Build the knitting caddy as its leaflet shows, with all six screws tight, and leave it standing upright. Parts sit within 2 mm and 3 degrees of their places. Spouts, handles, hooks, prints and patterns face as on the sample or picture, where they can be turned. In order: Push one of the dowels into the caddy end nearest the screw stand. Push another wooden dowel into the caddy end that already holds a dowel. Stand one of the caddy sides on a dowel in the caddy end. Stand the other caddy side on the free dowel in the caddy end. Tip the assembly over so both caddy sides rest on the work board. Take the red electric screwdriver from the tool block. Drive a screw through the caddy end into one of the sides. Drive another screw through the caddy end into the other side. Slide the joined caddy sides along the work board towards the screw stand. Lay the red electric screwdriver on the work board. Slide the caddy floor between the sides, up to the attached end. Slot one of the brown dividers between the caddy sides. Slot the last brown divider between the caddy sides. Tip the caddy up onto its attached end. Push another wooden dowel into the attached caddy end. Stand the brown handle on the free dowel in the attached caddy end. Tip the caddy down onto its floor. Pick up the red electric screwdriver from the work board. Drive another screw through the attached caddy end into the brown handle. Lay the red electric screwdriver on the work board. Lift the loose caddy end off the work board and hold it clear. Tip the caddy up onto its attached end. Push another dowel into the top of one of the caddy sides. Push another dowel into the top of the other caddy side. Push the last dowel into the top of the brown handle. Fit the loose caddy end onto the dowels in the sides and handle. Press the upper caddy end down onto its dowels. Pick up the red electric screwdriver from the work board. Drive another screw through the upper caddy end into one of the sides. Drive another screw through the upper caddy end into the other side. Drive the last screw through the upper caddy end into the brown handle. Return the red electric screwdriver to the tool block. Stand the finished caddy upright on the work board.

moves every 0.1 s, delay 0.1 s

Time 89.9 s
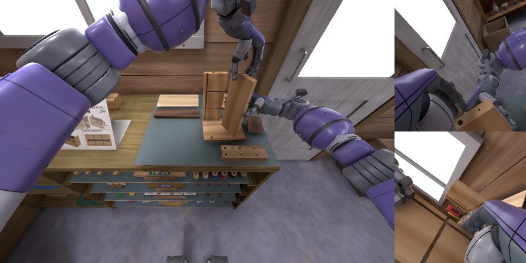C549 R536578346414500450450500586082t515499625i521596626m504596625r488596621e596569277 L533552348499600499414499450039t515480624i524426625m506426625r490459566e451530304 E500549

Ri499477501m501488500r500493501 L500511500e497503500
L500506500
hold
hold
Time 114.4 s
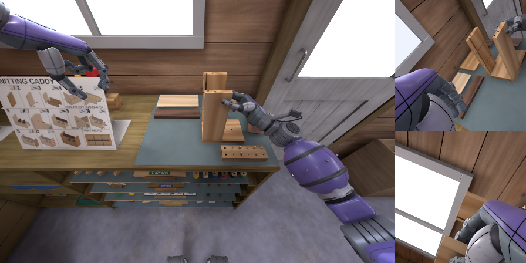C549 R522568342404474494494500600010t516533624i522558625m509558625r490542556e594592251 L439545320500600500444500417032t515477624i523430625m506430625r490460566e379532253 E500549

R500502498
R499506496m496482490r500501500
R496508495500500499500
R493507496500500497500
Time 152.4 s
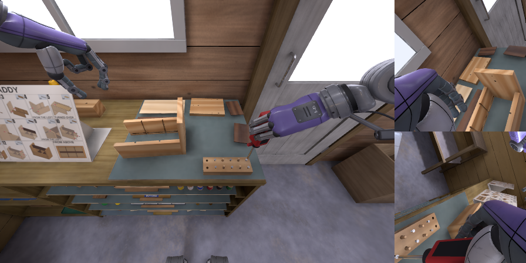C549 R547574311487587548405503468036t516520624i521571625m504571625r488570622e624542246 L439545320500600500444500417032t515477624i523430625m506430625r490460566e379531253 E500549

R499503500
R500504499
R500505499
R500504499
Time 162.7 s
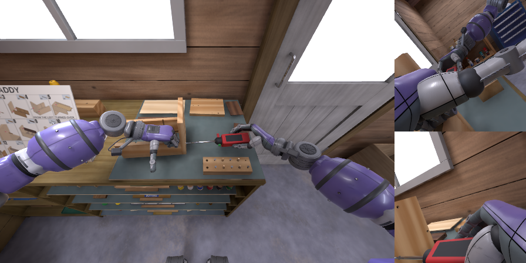C549 R536606331412548505489469594036t516520624i521571625m504571625r488570622e612578241 L479610322541591505409541493008t623481541i520458564m506458561r490462559e393567264 E500549

hold
hold
Lm500501506
Lm498501506
Ri498478493m501489496r501494499
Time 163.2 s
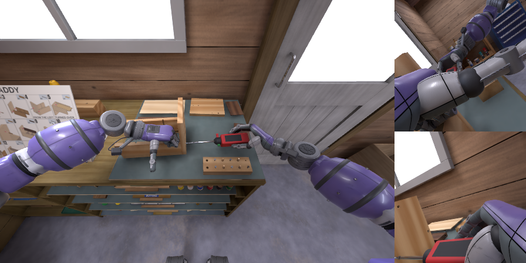C549 R536606331412548505489469594036t516520624i521571625m504571625r488570622e611578241 L479610322540591505409541493008t623481541i520458564m506458561r490462559e393567264 E500549

Lm497501506
R499500501
R497500501
R495500501
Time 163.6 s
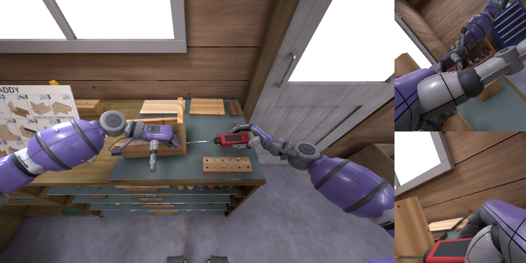C549 R535606331412548505489469594036t516520624i518571625m504571625r488570622e611578241 L479610322541591506409541493008t623481541i520458564m504458561r490462559e393567264 E500549

R493500501 Lm501501506
R493500501 Lm502502506
R495500501 Lm503501506
R496500501
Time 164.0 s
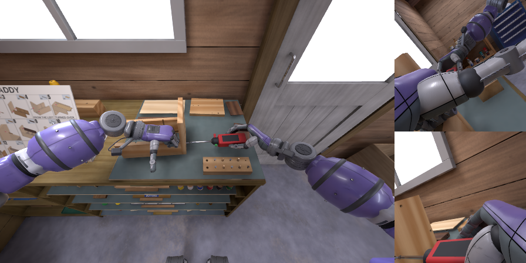C549 R532606330412548505489469594036t516520624i518571625m504571625r488570622e611578242 L479610322540591505409541493008t623481541i520458564m505458561r490462559e393567264 E500549

Lm503501506
Lm501502506
Lm500502506
Ri501479494 Lm498502505
Lm497502505
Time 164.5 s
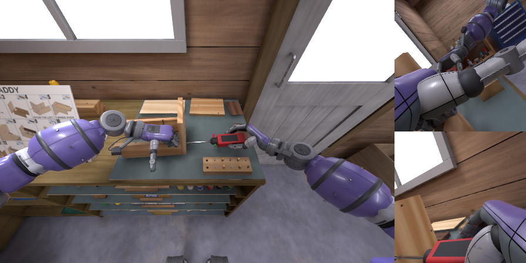C549 R532606330412548505489469594036t515520624i518571625m504571625r488570622e611578242 L479610323541591505409541493008t623481541i520458564m507457561r490462559e393567264 E500549

Lm497502506
R499501501 Lm497502506
R498501501
R498500501 L501514500
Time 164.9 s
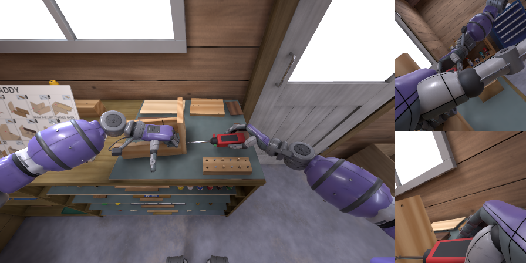C549 R532606330412548505489469594036t515520624i519571625m505571625r488570622e611578242 L479610322540591505409541493008t623481541i520458564m504458561r490462559e393567264 E500549

R497500500 Lm501502506
R496501500 L502514501m502501506
R496501500 Lm503501507
R495500500 L502514501m503501507
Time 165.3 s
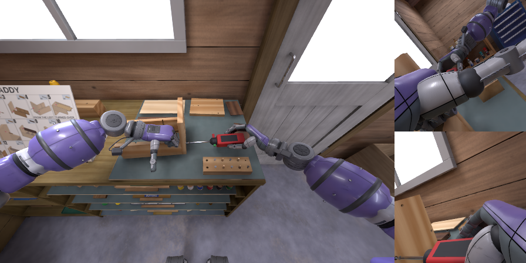C549 R531606331412548506489469594036t515520624i519571625m505571625r488570622e611578242 L480610323541591506409541493008t623481541i520458564m505458561r490462559e393567265 E500549

R494501499 Lm503500508
R494501499 L502514500m501500509
R494501499 L502514500
Lm497500509
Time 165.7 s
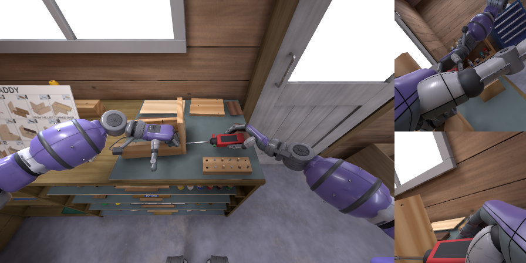C549 R531606330412548506489469594036t513520624i519571625m505571625r488571622e611578242 L480610323541591505409541493008t623481541i520458564m508458561r490462559e394567265 E500549

hold
R494501499 Lm497500509
R493501499 Lm497500509
hold
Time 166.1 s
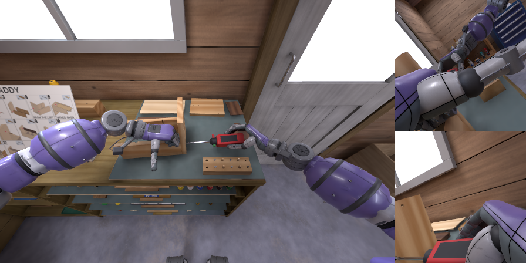C549 R531606330412548506490469594036t513520624i519571625m505571625r488571622e611578242 L480610323541591506409541493008t623481541i520458564m505458561r490462559e394567265 E500549

R493501499499499501500
Rt505538487m500489497 Lm501500509
Lm502500509
Lm503500509
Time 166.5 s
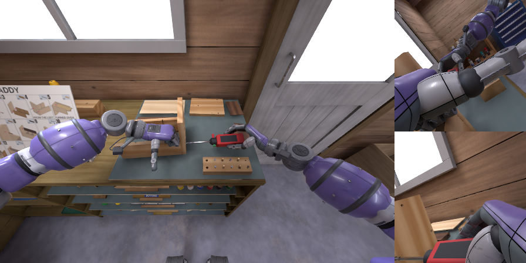C549 R531606330412548506490469594036t513520624i519570625m504571625r488571622e611578242 L480610323541591506409541493008t623481541i520458564m504458561r490462559e394567265 E500549

Lm503500509
Rt506538486i501480494
Lm502500509
hold
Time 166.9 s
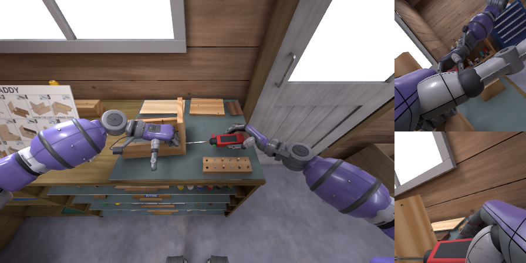C549 R531606330412548506490469594036t513520624i520570625m504571625r488571622e611578242 L480610323541591505409541493008t623481541i520458564m506458561r490462559e394567265 E500549

Lm500500509
Lm499500508
Rt507538486 Lm497500508
hold
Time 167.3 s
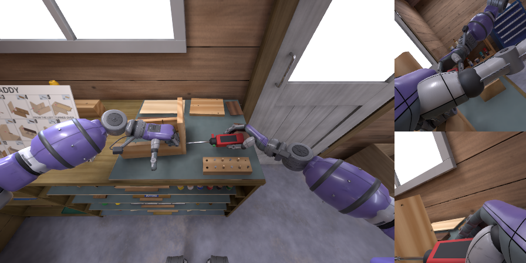C549 R531606330412548506490469594036t513520624i520570625m504571625r488571622e611578242 L480610324541591505409541493008t623481541i520458564m507458561r490462559e394567265 E500549

hold
Lm498500509
hold
hold
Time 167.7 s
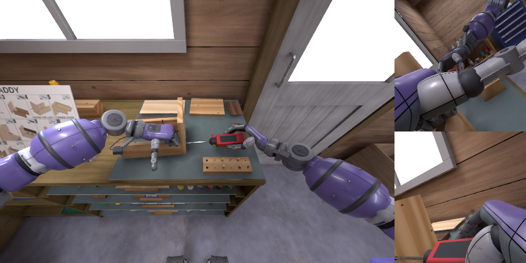C549 R531606330412548506490469594036t514520624i520570625m504571625r488571622e611578242 L480610323541591506409541493008t623481541i520458564m504458561r490462559e394567265 E500549

Lm500500508
Lm502500508
Rt507538486 Lm503500508
hold
